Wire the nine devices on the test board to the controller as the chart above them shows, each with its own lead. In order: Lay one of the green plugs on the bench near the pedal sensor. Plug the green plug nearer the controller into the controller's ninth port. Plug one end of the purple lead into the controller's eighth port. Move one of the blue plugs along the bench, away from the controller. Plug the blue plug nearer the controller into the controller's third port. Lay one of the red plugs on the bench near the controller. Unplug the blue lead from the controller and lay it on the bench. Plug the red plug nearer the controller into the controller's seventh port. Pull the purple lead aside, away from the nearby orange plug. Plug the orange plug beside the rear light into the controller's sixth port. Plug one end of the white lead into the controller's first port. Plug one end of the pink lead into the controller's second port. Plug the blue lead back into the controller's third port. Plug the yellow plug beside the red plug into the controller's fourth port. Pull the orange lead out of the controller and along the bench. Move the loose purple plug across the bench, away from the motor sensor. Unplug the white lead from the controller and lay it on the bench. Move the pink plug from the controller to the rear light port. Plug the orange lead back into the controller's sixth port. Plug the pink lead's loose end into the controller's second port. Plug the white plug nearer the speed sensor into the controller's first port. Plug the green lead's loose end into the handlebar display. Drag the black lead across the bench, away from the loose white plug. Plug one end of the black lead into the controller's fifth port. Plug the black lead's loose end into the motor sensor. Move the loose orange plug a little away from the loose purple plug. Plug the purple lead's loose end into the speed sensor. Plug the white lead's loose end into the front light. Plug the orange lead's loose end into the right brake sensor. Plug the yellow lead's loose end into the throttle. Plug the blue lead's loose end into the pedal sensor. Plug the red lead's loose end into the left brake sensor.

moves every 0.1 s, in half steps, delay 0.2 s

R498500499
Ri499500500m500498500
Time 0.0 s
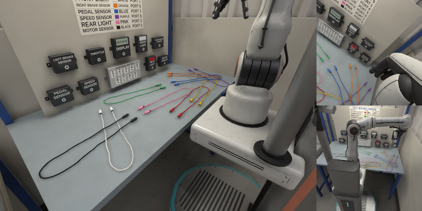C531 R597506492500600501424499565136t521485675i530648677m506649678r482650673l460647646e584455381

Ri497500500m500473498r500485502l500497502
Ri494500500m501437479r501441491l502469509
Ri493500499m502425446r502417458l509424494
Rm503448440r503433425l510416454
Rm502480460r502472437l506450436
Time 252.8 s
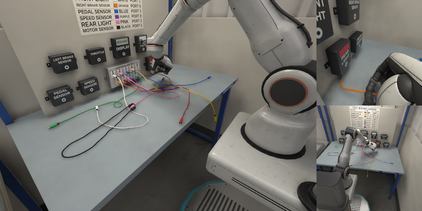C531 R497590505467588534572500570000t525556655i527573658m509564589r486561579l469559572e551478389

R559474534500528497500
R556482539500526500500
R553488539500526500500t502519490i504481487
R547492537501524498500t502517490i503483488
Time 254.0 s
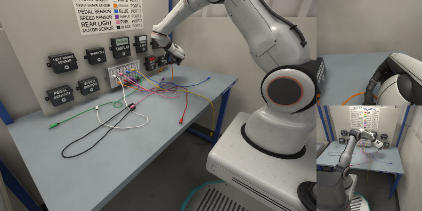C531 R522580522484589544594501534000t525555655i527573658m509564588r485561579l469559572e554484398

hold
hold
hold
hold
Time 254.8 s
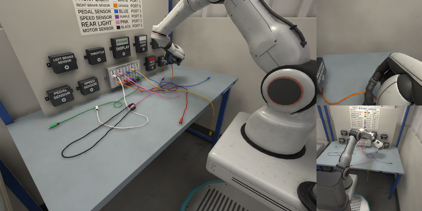C531 R522580522484588544594500534000t525555655i527573658m509564589r485561579l469559572e554484398

hold
hold
hold
hold
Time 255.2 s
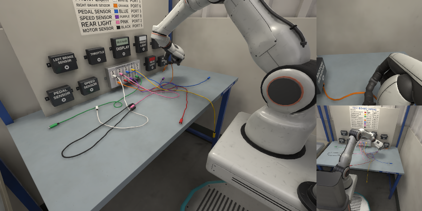C531 R522580522484588544594500534000t525555655i527573658m509564589r485561579l469559572e554484398

hold
hold
hold
hold
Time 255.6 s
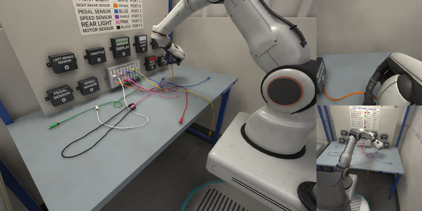C531 R522580522484588544594500534000t525555655i527573658m509564589r485561579l469559572e554484398

hold
hold
hold
hold
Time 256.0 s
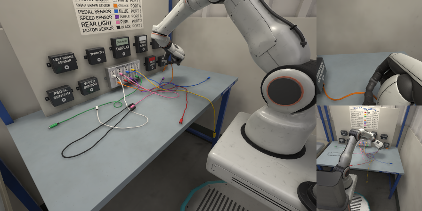C531 R522580522484588544594500534000t525555655i527573658m509564589r485561579l469559572e554484398

hold
hold
hold
hold
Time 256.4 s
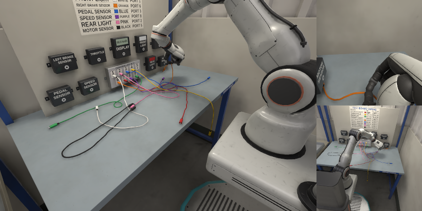C531 R522580522484588544594500534000t525555655i527573658m509564589r485561579l469559572e554484398

hold
hold
hold
hold
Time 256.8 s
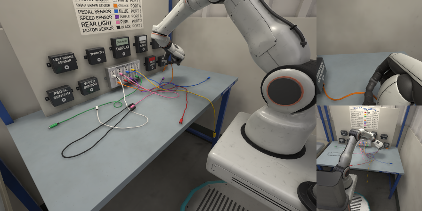C531 R522580522484588544594500534000t525555655i527573658m509564589r485561579l469559572e554484398

hold
hold
hold
hold
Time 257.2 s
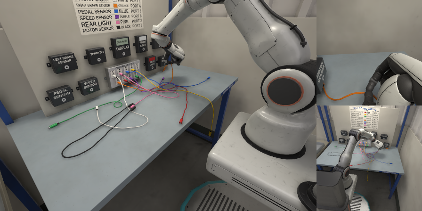C531 R522580522484588544594500534000t525555655i527573658m509564589r485561579l469559572e554484398

hold
hold
hold
hold
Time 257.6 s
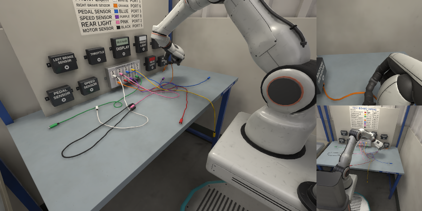C531 R522580522484588544594500534000t525555655i527573658m509564589r485561579l469559572e554484398

hold
hold
hold
hold
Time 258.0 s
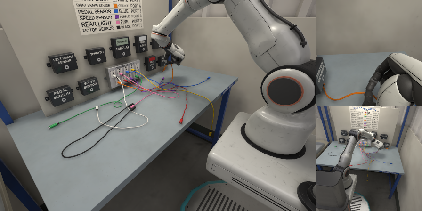C531 R522580522484588544594500534000t525555655i527573658m509564589r485561579l469559572e554484398

hold
hold
hold
hold
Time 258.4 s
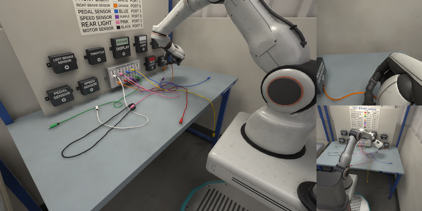C531 R522580522484588544594500534000t525555655i527573658m509564589r485561579l469559572e554484398

hold
hold
hold
hold
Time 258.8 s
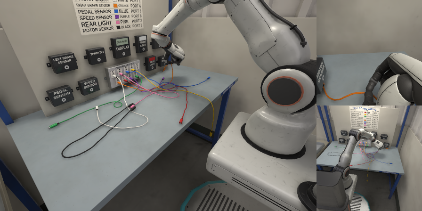C531 R522580522484588544594500534000t525555655i527573658m509564589r485561579l469559572e554484398

hold
hold
hold
hold
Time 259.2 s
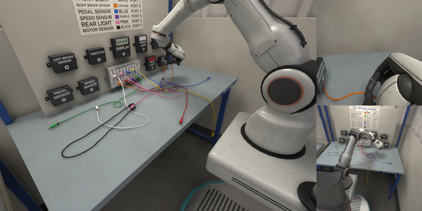C531 R522580522484588544594500534000t525555655i527573658m509564589r485561579l469559572e554484398

hold
hold
hold
hold
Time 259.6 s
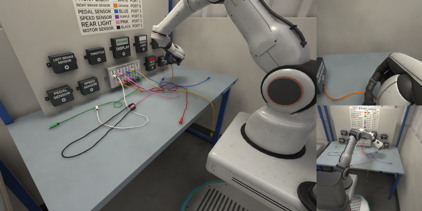C531 R522580522484588544594500534000t525555655i527573658m509564589r485561579l469559572e554484398

hold
hold
hold
hold
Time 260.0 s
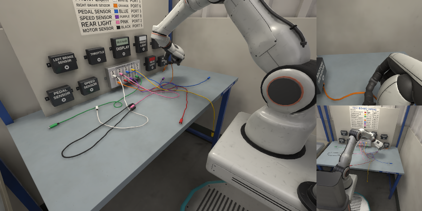C531 R522580522484588544594500534000t525555655i527573658m509564589r485561579l469559572e554484398

hold
hold
hold
hold
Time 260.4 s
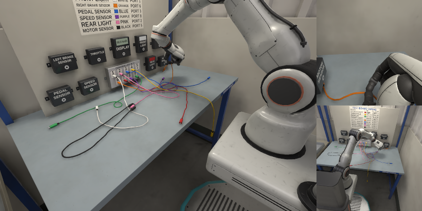C531 R522580522484588544594500534000t525555655i527573658m509564589r485561579l469559572e554484398

hold
hold
hold
hold
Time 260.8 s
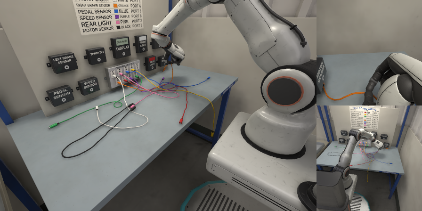C531 R522580522484588544594500534000t525555655i527573658m509564589r485561579l469559572e554484398

hold
hold
hold
hold
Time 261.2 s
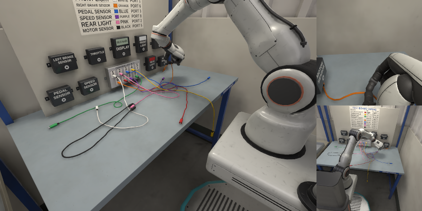C531 R522580522484588544594500534000t525555655i527573658m509564589r485561579l469559572e554484398

hold
hold
hold
hold
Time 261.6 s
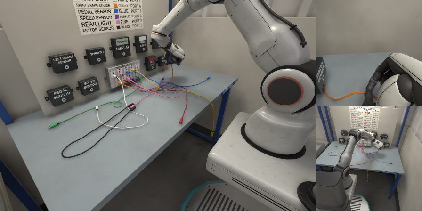C531 R522580522484588544594500534000t525555655i527573658m509564589r485561579l469559572e554484398

R519502501
R538506503
R552508504500502500500t501511494i502488492
R555510503
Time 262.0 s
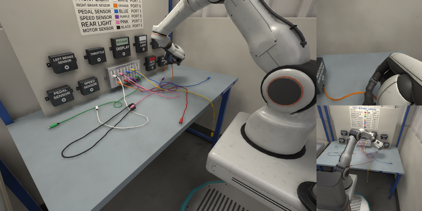C531 R523581522484589544594500534000t525555655i527573658m509564589r485561579l469559572e554484398

R560514507t501510495i502489493
R564516508
R570518510502502501500
R570520512t501512494i503487492
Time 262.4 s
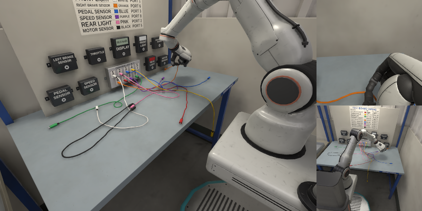C531 R535583524484589544594500533000t525555655i526573658m509564589r485561579l469559572e559482399

R574524515501502498500i502488492
R572524516i503487492
R571526518500502500500t501514493i503486491
R570526520t501510495i502489493
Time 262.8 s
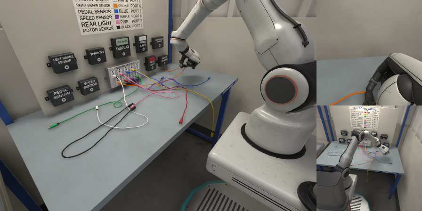C531 R551588527484588544595500533000t525555655i526573658m509564589r485561579l469559572e565481401

R566526519501502498500t502512494i503488492
R565526520t502516492i503487491
R565528523t502519491i503487490
R549526521502502501500t503520490i504484489
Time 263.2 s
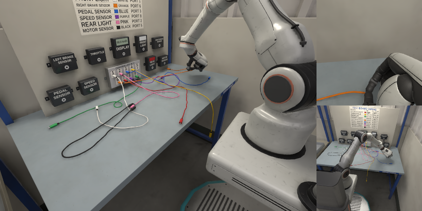C531 R564595531485588544595500532000t525553655i527570657m509564589r485561579l469559572e570484405

R536524519t503522488i504482487
R526520515t503523487i504481486
R515512506
R506500502t503521488i504482487
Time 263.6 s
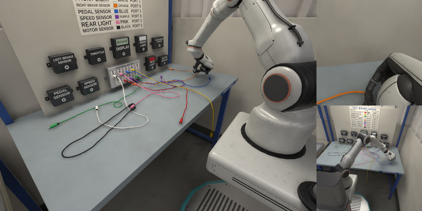C531 R576601536485588545595500531000t524555656i527571657m509564589r485561579l469559572e574488410

Rt502516491i503486490m500500499
Rt501512494i502490493r500501499l500501499
Ri502490494
Rl501500500
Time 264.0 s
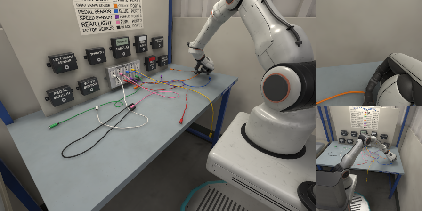C531 R578603538486588545595500530000t524555656i527571657m509564589r485561579l469559572e575489411

Rm500500501l501499501
R498496496r500500501
hold
hold
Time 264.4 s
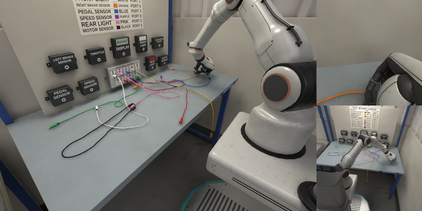C531 R578603538486588545595500530000t524555656i527572657m509564588r486562578l469560571e574490411

hold
hold
hold
hold
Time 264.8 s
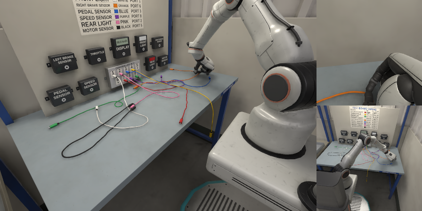C531 R578603537486588545595500530000t524555656i527572657m509564589r486562579l469559572e574489411

hold
hold
hold
hold
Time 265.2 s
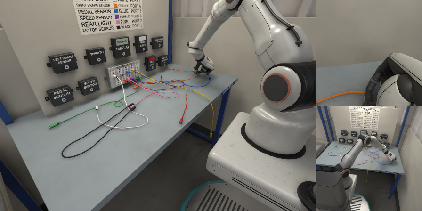C531 R578603537486588545595500530000t524555656i527572657m509564589r486562579l469559572e574489411

hold
hold
hold
hold
